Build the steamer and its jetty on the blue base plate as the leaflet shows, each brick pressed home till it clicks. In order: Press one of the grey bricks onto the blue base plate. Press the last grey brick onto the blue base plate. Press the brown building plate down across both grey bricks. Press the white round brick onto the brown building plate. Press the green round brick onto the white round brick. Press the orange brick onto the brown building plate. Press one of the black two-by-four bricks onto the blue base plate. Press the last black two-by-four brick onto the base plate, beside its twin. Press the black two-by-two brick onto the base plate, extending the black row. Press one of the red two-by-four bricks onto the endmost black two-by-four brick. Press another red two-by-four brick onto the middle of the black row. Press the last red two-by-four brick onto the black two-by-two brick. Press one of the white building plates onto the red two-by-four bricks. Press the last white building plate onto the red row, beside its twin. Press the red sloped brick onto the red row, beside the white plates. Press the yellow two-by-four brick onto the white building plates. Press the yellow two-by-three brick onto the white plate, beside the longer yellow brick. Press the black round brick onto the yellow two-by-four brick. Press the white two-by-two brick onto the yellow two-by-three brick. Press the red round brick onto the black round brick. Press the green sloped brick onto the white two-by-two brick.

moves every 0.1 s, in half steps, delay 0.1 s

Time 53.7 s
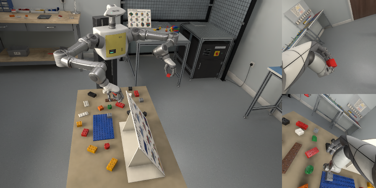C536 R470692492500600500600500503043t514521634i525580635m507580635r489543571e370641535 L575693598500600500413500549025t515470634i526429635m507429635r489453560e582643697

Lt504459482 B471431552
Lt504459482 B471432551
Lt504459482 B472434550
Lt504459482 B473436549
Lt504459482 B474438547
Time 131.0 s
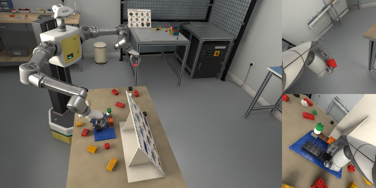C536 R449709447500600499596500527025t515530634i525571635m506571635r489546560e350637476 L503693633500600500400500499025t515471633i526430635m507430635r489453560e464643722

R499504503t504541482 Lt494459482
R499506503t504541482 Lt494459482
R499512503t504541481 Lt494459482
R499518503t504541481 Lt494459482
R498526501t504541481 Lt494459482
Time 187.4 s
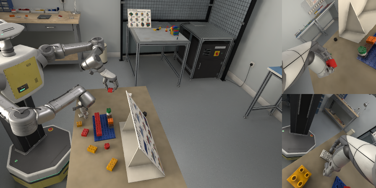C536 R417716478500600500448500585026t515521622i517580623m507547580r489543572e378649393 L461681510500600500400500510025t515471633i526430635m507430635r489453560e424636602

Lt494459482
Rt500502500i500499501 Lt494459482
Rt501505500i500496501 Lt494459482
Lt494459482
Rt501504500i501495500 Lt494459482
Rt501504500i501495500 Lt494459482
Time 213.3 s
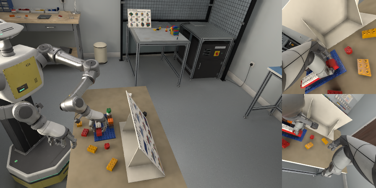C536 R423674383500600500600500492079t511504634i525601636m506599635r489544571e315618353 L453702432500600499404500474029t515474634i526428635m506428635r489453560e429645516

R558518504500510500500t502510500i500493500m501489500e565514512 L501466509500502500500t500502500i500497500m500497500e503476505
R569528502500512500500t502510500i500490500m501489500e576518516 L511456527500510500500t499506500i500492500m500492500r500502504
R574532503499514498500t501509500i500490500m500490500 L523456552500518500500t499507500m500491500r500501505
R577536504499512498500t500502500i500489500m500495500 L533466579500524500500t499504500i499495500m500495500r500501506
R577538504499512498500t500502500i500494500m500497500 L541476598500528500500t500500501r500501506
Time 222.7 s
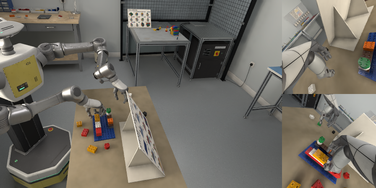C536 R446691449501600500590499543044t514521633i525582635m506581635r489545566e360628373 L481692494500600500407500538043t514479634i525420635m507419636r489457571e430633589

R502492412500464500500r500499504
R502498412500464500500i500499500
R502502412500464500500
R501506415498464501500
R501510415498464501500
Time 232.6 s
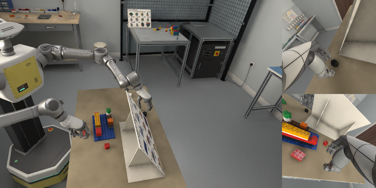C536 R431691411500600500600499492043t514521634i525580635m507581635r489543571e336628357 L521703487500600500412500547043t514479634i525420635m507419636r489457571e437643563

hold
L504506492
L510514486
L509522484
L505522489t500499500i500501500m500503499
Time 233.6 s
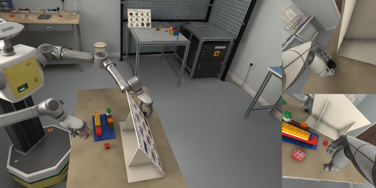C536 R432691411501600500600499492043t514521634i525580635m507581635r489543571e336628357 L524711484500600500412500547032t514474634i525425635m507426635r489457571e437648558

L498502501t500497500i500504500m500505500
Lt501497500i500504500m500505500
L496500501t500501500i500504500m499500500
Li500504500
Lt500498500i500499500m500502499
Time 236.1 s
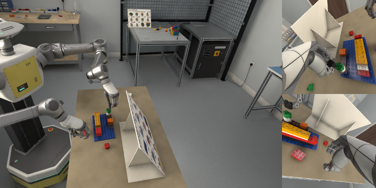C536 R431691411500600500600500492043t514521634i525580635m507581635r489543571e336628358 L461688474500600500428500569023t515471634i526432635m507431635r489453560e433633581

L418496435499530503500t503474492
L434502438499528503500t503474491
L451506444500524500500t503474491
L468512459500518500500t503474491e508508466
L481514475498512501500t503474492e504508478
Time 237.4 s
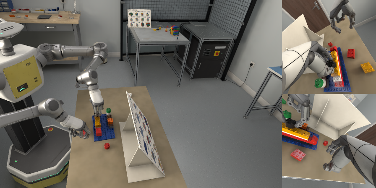C536 R431691411501600500600499492043t514521634i525580635m507581635r489543571e336628358 L445691457499600500447500585023t515471634i526432635m507431635r489453560e436635569

L497508507t504474491
L496508505t504474491
L497504502t504474491
L498504501t504474491
L498504501t504474491m499515493
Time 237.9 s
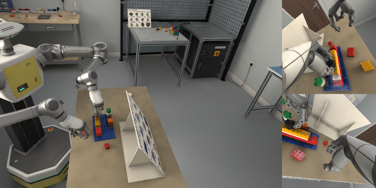C536 R431691411501600500600499492043t514521634i525580635m507581635r489543571e336628358 L445693458500600500447500585023t515471634i526432635m507431635r489453560e436637569

L498504501t504474491
Lt504474492
hold
hold
L498506501
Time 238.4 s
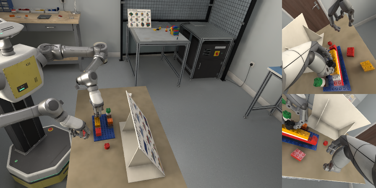C536 R431691411501600500600499492043t514521634i525580635m507581635r489543571e336628358 L445693458500600500447500585023t515471634i526432635m507432635r489453560e436637569

L498510501
L498514501
L498518501
L499518503
hold
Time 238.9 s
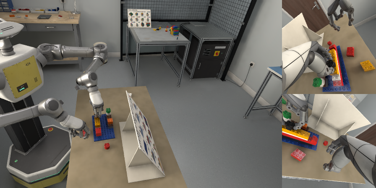C536 R431691411501600500600499492043t514521634i525580635m507581635r489543571e336628358 L445694458501600500447501585023t515472634i526432635m507432635r489453560e436638569

hold
R492486484500506500500 L498508501t502486497i499505499m499507498
R483476463500514500500 L498502501t500499500i500500501m500501500
R472474437500520500500 L497502502t500501500i500499500m500499500
R465484420500524500500 L497500502
R463494412500526500500e440486482 L498486504i500499499m500499499
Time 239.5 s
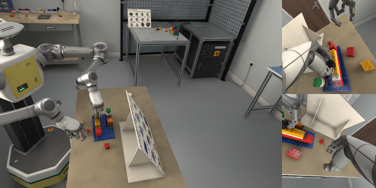C536 R428688402501600500598499482043t514521634i525580635m507581635r489543571e327626355 L445694458500600500447500585027t515474634i526431635m507430635r489453560e436638569

R462504415500524500500 L501470504t500501500i500499500m500499500
R469514429500522500500 L507458517500496500500t499504500i500495500m500495500
R477524448498518501500 L516458535500490500500t499507499i500491500m500490500r500502505
R488518475498510501500 L532474563500482500500t499504500i499491500
R496506493 L547494584500476500500m500495500r500501506e483488569
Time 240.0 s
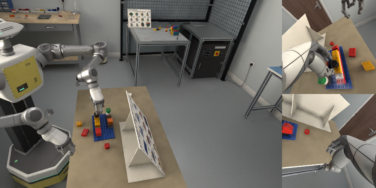C536 R420691384500600500593500464043t514521634i525580635m507581635r489543571e317626352 L447687462500600500443500582039t514479634i526424635m507422635r489454563e435633575

L552506600500472500500r500501506e479494572
L552510600500472500500r500501505e476498572
L551512598500472500500i500500501r500501504
L553514597500472500500
L553512597500474500500
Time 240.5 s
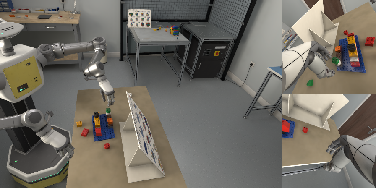C536 R420691383500600500593500463043t514521634i525580635m507581635r489543571e317626352 L461689487500600500425500566043t514479634i525420635m507420635r489456571e428632595

L551516598502474499500
L551518598502474499500e471496551
L553518597500472500500
L553518597500472500500
L550518596502472499500
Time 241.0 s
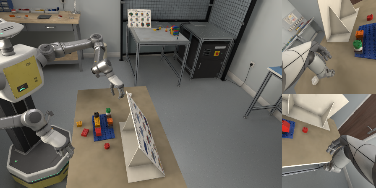C536 R420691383500600500593500463043t514521634i525580635m507581635r489543571e317626352 L475694512500600499411500546043t514479634i525420636m507420635r489456571e420632609

L550520596502474499500
L548522590500474500500
L545522581500476500500e485500520
L537520569502478499500
L527520552502484499500
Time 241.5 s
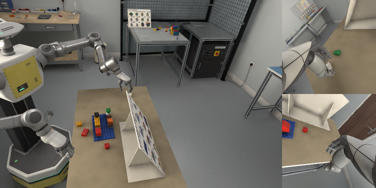C536 R420691384500600500593500463043t514521634i525580635m507581635r489543571e317626352 L487699534499600499403500525043t514479634i525420636m507420635r489456571e414632616

L518520538502488499500
L510512522500492500500
hold
hold
hold
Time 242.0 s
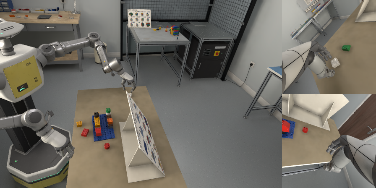C536 R420691384500600500593500463043t514521634i525580635m507581635r489543571e317626352 L491703541499600500402500518043t514479634i525420636m507420635r489456571e413633617

hold
L507506493
L516516487
L516522487
L511524491t500498500i500503500m500501501
L504524495t501495500i500506500m500504501
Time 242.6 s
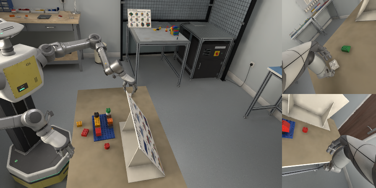C536 R420691383500600500593500463043t514521634i525580635m507581635r489543571e317626352 L494707539499600500402499518042t514479634i525421636m507420635r489456571e416636614

L499524498i500506499
L498518501t501496500i500506500m500506500
L498512501t501496500i500505500m500506500
L498506501i500504500m500506499
L497502499t500501500i500501500m500506500
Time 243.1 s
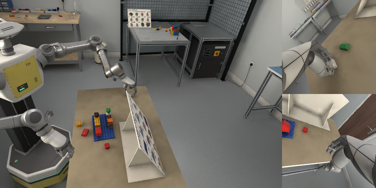C536 R420691384500600500593500463043t514521634i525580635m507581635r489543571e317626352 L495711539500600500402500518029t515474634i526429636m507428636r489456571e417639613

Lt501492499i499505499m499504499
L497502499t502475492i498513496m499511495r500500497
Lt505459484i497520493m499517492
Lt505456481i497522492m499519491r500500497
Lt505457481i497523492m499520491r500500497
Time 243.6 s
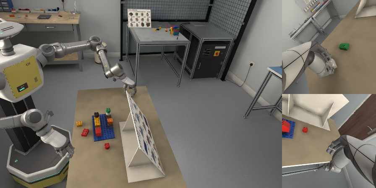C536 R420691384500600500593500463043t514521634i525580635m507581635r489543571e317626352 L494712539500600500402500518025t515472634i525431635m507430635r489456568e417639613

Lt505457481r500500497
L498498501t505457481i498523491r500500497
L497484499t505457481r500499497
L493468493500498500500t505457481r500499497
L483458471500494500500t505457480r500499497
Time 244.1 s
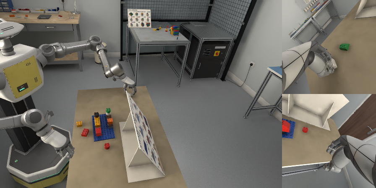C536 R420691384500600500593500463043t514521634i525580635m507581635r489543571e317626352 L494709538499600500401500517025t515472634i527431635m508430635r489455563e416638613

L472458447500490500500t505457480e519488475
L460460423500488500500t505457480r500499498e530492458
L454462410500488500500t505457480e536498449
L450466404500488500500t505457480r499499499e539504440
L449468402500486500500t505457480e543504431
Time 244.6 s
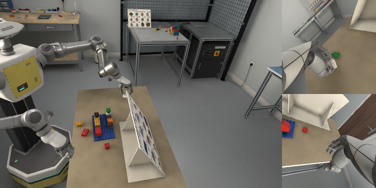C536 R420691383500600500593500463043t514521634i525580635m507581635r489543571e317625352 L485699519500600499400500507025t515471634i527431635m508430635r489454560e423636604

L447474403501486502500t505457480e542508419
L452468402501486502500t505457480e541502414
L450472404501488502500t505457480e538502410
L449470402500488500500t505457480e535498405
L447476403500486500500t505457480e531500395
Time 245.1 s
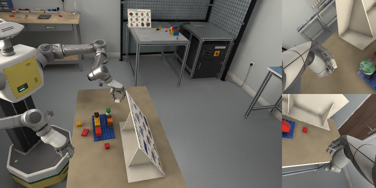C536 R420691383500600500593500463043t514521634i525580635m507581635r489543571e317626352 L472693494500600499400499495025t515471634i527431635m508430635r488454560e433637583

R498498501 L449476402500486500500t505457480e526498391
L449476402500488500500t506457480
L450480404500488500500t506457480
L450478404500486500500t506457480e506488383
L448480405500486500500t506457480e498460381
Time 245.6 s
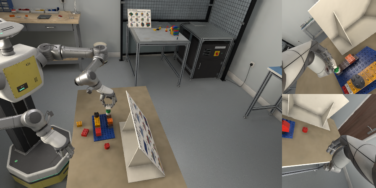C536 R420691383500600500593500463043t514521634i525580635m507581635r489543571e317626352 L459688469500600499402499483025t515471634i527431635m508430635r488454560e437636555

L449482406500488500500t506457481e488436381
L454486413500488500500t506457481e481434392
L462500432500490500500t506457481e480458412
L474512450500492500500t506457480e483486432
L486526476t506457480
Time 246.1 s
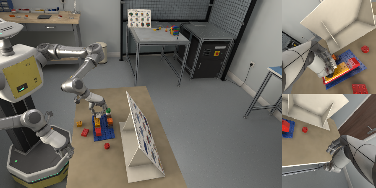C536 R420691383500600500593500463043t514521634i525580635m507581635r489543571e317626352 L449687448500600500404500473025t515471634i527431635m508430635r488454560e433623530

L494530492t506457480
L497520502t506457480
L498506504t506457480
Lt506457480
Lt506457480i495523491
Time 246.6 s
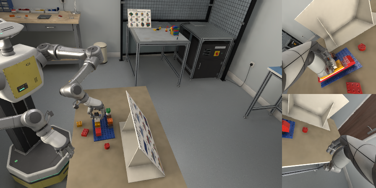C536 R420691383500600500593500463043t514521634i525580635m507581635r489543571e317626352 L448691447500600500404500472025t515471634i527431635m508430635r488454560e433626528

Lt506457480
Lt506457480
L499498503t506457481
L501498504t506457481
Lt506457481
Lt506457480
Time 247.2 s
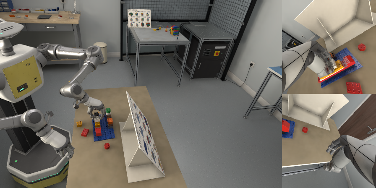C536 R420691383500600500593500463043t514521634i525580635m507581635r489543571e317626352 L449691447500600500404500472025t515471634i525431636m508430635r488454560e433626529

Lt506457480
Lt506457481
L498502501t506457481
L496506501497496499500t506457480
L496508501t506457480
L497506502t506457480
L499504503t506457481
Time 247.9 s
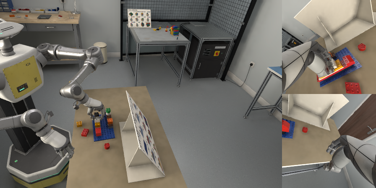C536 R420691383500600500593500463043t514521634i525580635m507581635r489543571e317626352 L448693447500600498404499471025t515471634i525431636m508430635r488454560e433627528

L499504503t506457481
L499506503t506457480
L499510503t506457480
L499514503t506457480
L499518503t506457480
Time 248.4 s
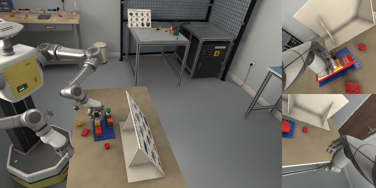C536 R420691383500600500593500463043t514521634i525580635m507581635r489543571e317626352 L448694447500600498404500471025t515471634i525431636m508430635r488454560e433628528

L499518503t506457480
Lt506457481
Lt506457481
Lt506457481
Lt505457480i497523491m498521490
R497494495 L499510503t502477493i499512496m499511496
R491486479 L499502503t500500501i500501500m500501500
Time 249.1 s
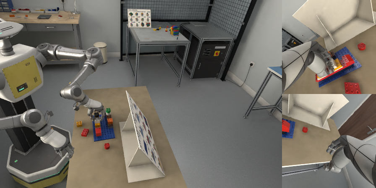C536 R420691383500600500593500463043t514521634i525580635m507581635r489543571e317626352 L448694447500600498404500471025t515471634i525431635m507430635r488454560e433629528

R483484463 L498498504t500501500i500499500m501500500
R478488452 Lm500499500
R477498448 L497492502t500499499i500499500m500499500
R480508456 L498478504i500499500m500499500
R486512471 L503466491500502500500t500503500i499495500m500495500r500500501
